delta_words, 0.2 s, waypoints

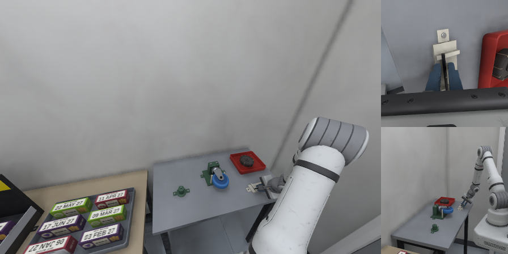R 418 715 469, -12 86 49, -20 -50 84, 13. Camera 744, 0 52 86, 100 0 0

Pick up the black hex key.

R left 1 down 3 away 2 tipaway 0
